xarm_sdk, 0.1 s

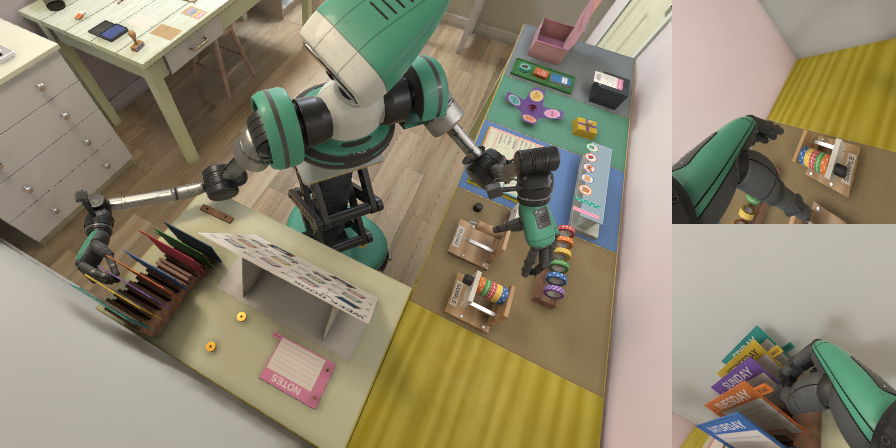R 197 -691 924, 84 54 -9, 55 -84 6, 0, tips 16 42 124, 22 53 125, 6 53 125, -13 51 122, -28 49 110. L 541 203 1055, 0 0 -100, -100 0 0, 96, tips 15 12 123, 21 -106 124, 4 -106 125, -13 -107 122, -28 -104 102. Base. Camera 673 -336 1739, -44 23 -87, 39 92 5
right.set_servo_cartesian([197.0, -691.4, 923.9, 145.8, -83.7, 67.1])
right.set_gripper_position(0)
right.move_thumb(16.1, 42.0, 123.5)
right.move_index(21.5, 53.3, 125.5)
right.move_middle(6.2, 52.6, 124.7)
right.move_ring(-13.0, 51.2, 121.7)
right.move_little(-27.8, 49.2, 109.6)
left.set_servo_cartesian([540.5, 203.1, 1054.7, 179.9, 0.1, -90.0])
left.set_gripper_position(850)
left.move_thumb(15.0, 12.0, 123.1)
left.move_index(21.1, -105.7, 124.2)
left.move_middle(3.9, -106.2, 125.3)
left.move_ring(-12.6, -106.9, 121.5)
left.move_little(-28.2, -104.4, 102.2)
base.move(0.0, 0.0, 0.0)

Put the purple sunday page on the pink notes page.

right.set_servo_cartesian([192.0, -695.1, 928.6, 146.9, -83.8, 66.1])
right.move_thumb(20.8, 79.1, 101.4)
right.move_index(18.6, 29.4, 112.6)
right.move_middle(5.2, 41.6, 118.7)
right.move_ring(-11.8, 45.4, 118.9)
right.move_little(-27.6, 49.0, 109.5)
left.set_servo_cartesian([540.1, 203.4, 1054.9, 180.0, 0.1, -90.0])
base.move(-0.1, 0.1, 0.0)
